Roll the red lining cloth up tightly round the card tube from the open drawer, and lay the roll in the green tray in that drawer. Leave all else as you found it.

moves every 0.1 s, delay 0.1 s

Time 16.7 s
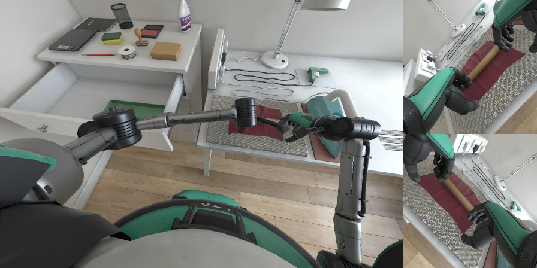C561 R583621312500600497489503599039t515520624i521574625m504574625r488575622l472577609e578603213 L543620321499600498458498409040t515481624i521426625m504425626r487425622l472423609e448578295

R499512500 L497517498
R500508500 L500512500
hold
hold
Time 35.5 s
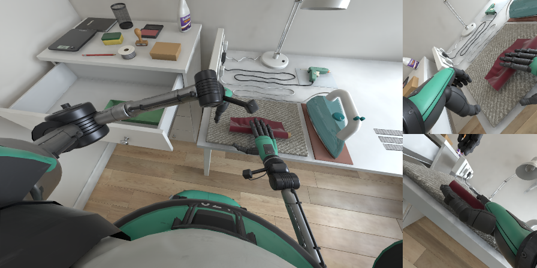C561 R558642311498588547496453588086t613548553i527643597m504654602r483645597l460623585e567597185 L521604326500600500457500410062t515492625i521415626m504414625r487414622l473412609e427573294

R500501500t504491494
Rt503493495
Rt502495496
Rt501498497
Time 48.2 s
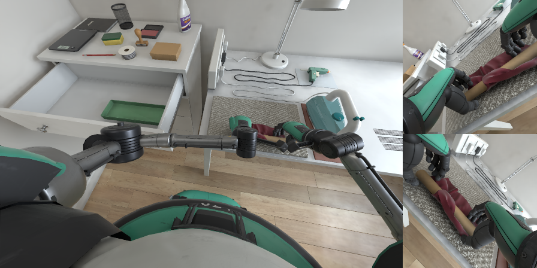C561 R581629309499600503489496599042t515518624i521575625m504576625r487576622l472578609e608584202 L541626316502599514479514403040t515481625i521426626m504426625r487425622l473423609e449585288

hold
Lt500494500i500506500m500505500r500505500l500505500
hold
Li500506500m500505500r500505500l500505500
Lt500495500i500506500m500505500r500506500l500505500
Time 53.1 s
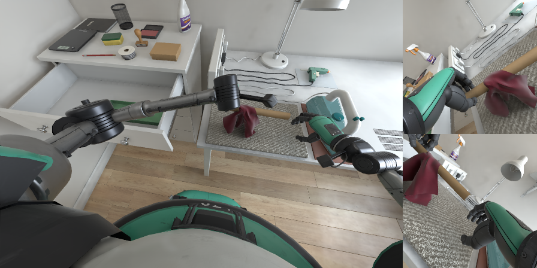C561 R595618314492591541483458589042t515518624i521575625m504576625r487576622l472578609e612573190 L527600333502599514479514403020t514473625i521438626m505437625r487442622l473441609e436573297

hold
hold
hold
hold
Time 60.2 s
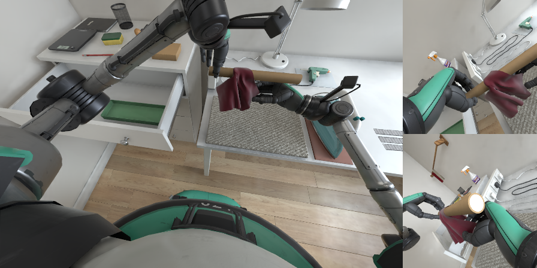C561 R545583328401511491491500600022t515528624i521565625m504565625r487565622l472567609e607587225 L514564335502599514479514403020t515473625i521438626m505437626r487442621l473441609e432559303

Rt500504500i500495500m500495500r500495500l500495500
Rt500504500i500495500m500495500r500495500l500495500
Rt500504500i500495500m500495500r500495500l500495500
Rt500504500i500495500m500495500r500495500l500495500
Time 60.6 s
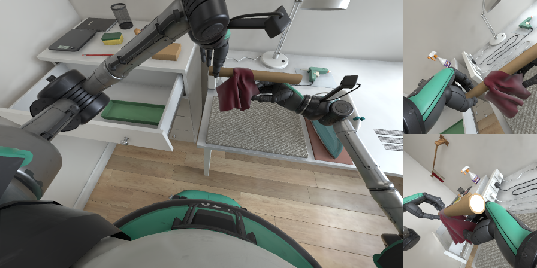C561 R545583328401511491491500600012t516532624i521559625m504559625r487559622l472560609e607587225 L514564335502599514479514403018t515471624i521439625m505437626r487443621l473441609e432559303

Rt499504500i500495500m500495500r500495500l500494500 Lt500488497i500510497m500504498r501500500l500501500
Rt499504500i500494500m500495500r500495500l500495500
Rt500504500m500495500r500496500 Li499511497
Rt500505500i500494499m500495500r500494500l501495500 Lt501490497i500504499l500501500
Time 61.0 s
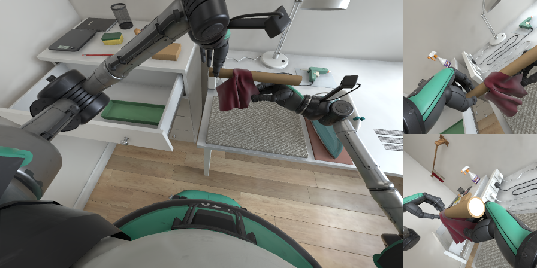C561 R545583328401511491491500600001t515537624i521553626m504553625r487553622l472554609e607587225 L514564335502599514479514403004t515463622i521446623m505440625r488443621l473442609e432559303

Rt500505500i500495499m500495500 Lt501494498i500501500m500502499r499500500l500501500
Rt500506500 Lt500506503i501495503m499500501r499501501l500502500
Rt500507499 Lt500504503i500499502m499503501r499503501l500504500
Rt500507498i499496499m500497499 Lt500502502i500501501r500504500
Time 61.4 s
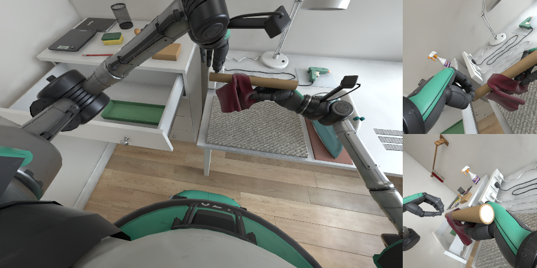C561 R545583328401511491491500600000t515539626i522551626m504549626r487547622l473549609e607587225 L514564335502599514479514403003t515461623i521445625m504442625r487443622l473444609e432559303

Rt501514495i498492497m500495497 L499499500t500497501i500505500m500504500r500506500
Rt501517493i498489496m501494497 L497499500t500496500i500504500m500505500
Rm501495497 Lt500496500m500505500
L499500500t500496499i500503499m500501500
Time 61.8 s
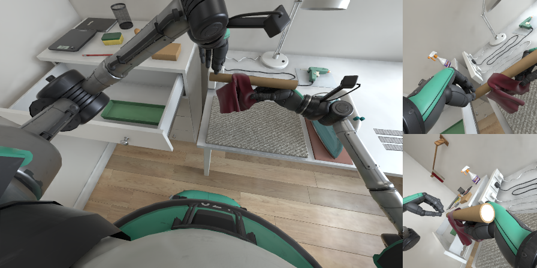C561 R545583328401511491491500600000t515539625i521550625m504548626r487547622l473549609e607587225 L514564335502599514479514403000t515460625i521448626m504447625r487449622l473447609e431559303

Lt501489497i499507498m500502499
Lt501486495i499508497m501502499
Lt501496499i500504499m501500500
Lt501497499
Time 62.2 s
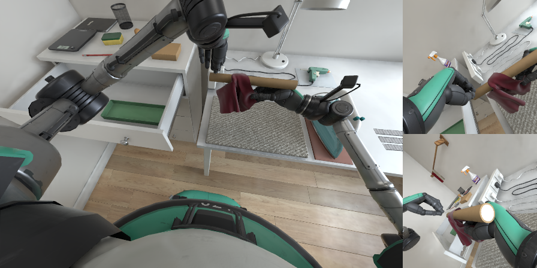C561 R545583328401511491491500600000t515539625i521550625m504548626r487547622l473549609e607587225 L514564335502599514479514403000t514457624i521448626m504449625r487449622l473447609e431559303

hold
Lm499501500
Li499503499
hold
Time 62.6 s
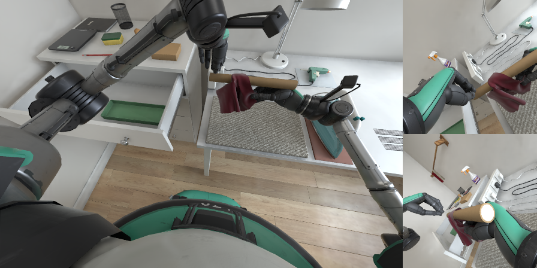C561 R545583328401511491491500600000t515539625i521550625m504548626r487547622l473549609e607587225 L514564335502599514479514403000t515458624i521449626m504448625r487449622l473447609e431559303

Lt500497499i500502499
hold
hold
hold
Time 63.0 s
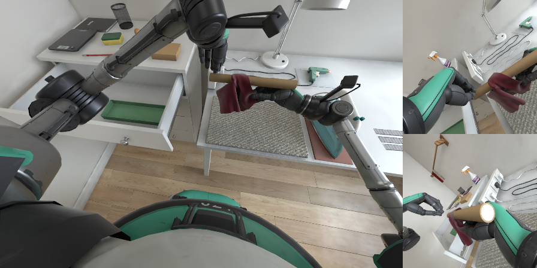C561 R545583328401511491491500600000t515539625i521550625m504548626r487547622l473549609e607587225 L514564335502599514479514403000t514459624i521450625m504449625r487449622l473447609e431559303

Lt501496499
Li500499500
Lt501496499
Lt501496499
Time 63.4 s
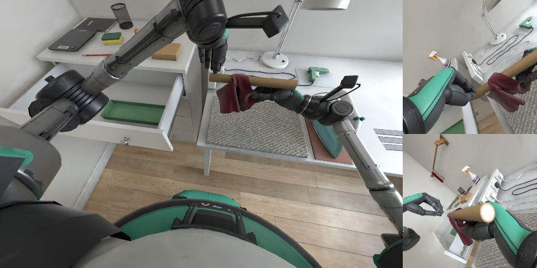C561 R545583328401511491491500600000t515539625i521550625m504548626r487547622l473549609e607587225 L514564335502599514479514403000t514460625i521451625m504449625r487449622l473447609e431559303

hold
hold
hold
hold
hold
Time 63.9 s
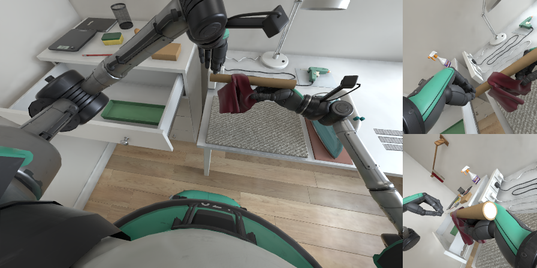C561 R545583328401511491491500600000t515539625i521550625m504548626r487547622l473549609e607587225 L514564335502599514479514403000t514460625i521451625m504449625r487449622l473447609e431559303

hold
Lt501497498
hold
Lt501496499
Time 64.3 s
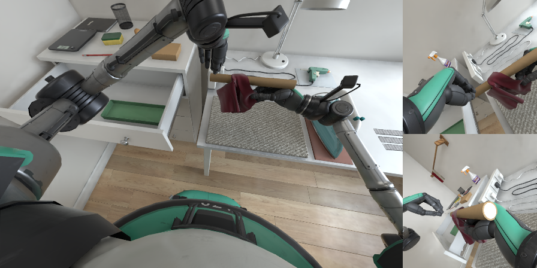C561 R545583328401511491491500600000t515539625i521550625m504548626r487547622l473549609e607587225 L514564335502599514479514403000t514460624i521451625m504449625r487449622l473447609e431559303

Lt501495499
Li500499500
hold
hold
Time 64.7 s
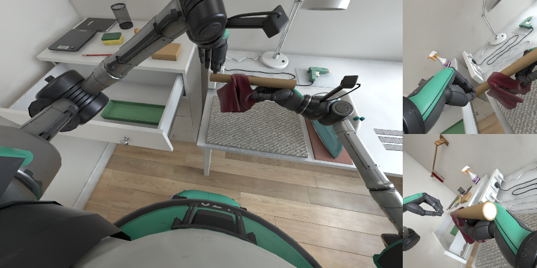C561 R545583328401511491491500600000t515539625i521550625m504548626r487547622l473549609e607587225 L514564335502599514479514403000t514460624i521451625m504449625r487449622l473447609e431559303

hold
hold
hold
Li501499500
hold
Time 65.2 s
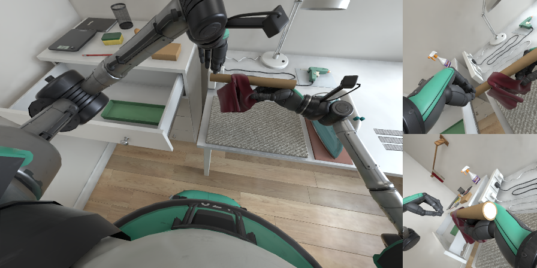C561 R545583328401511491491500600000t515539625i521550625m504548626r487547622l473549609e607587225 L514564335502599514479514403000t514460624i521451625m504449625r487449622l473447609e431559303

Lt500496498
Li500498500
hold
Li500499500
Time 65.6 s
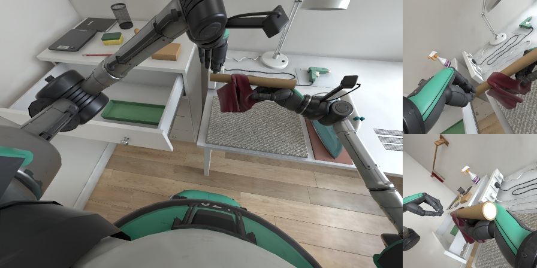C561 R545583328401511491491500600000t515539625i521550625m504548626r487547622l473549609e607587225 L514564335502599514479514403000t513460624i522451625m504449625r487449622l473447609e431559303

Lt501496499
hold
hold
hold
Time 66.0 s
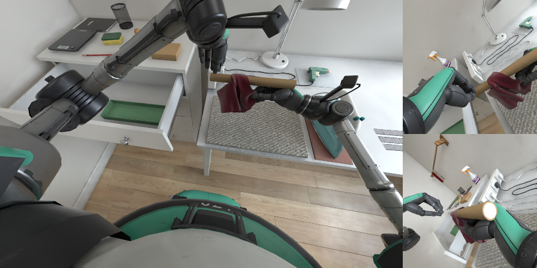C561 R545583328401511491491500600000t515539625i521550625m504548626r487547622l473549609e607587225 L514564335502599514479514403000t513460624i522451625m504449625r487449622l473447609e431559303

hold
hold
hold
Rt502518494
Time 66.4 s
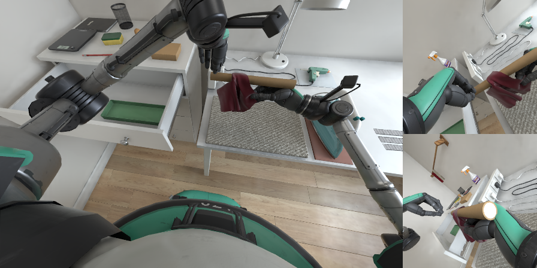C561 R545583328401511491491500600000t515539625i521550625m504548626r487547622l473549609e607587225 L514564335502599514479514403000t513460624i522451625m504449625r487449622l473447609e431559303

Rt502519493
Ri499490496m500495497 Li501496501
Rt502520493 L501500501t501501499i501491502m500496500r500495501l499496501
L502501503499501500500t500515501i501482502m500489500r500486501l498485502
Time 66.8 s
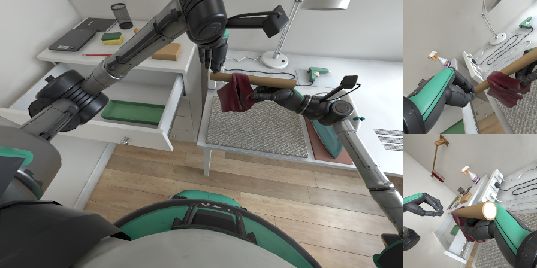C561 R545583328401511491491500600000t515539625i522550626m504547625r487547622l473549609e607587225 L514564335502599514479514403000t514460624i522450625m504449625r487449622l473447609e431559303

Rt502520492i498489495 L503501504498502500500t500525501i502472501m500479501r500476500l500476500
Rt502516494i498490496m501496498 L503501505t500524500i500478499m500477500r501481500l501479499
L504501505499501500500i499485499r501490499
L504501504499501500500t501505500i498495499r500493499l501494499
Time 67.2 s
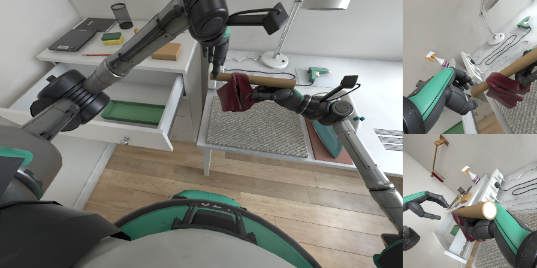C561 R545583328401511491491500600000t515540625i522551626m504548625r487547622l473549609e607587225 L515565337503599511477512403046t514485624i523423626m504424625r488426622l472422610e433559303

L503501504499502500500i499498499
L503501505499502501500
L503501505498501501500
L503501504498501500500t500499500i499501500
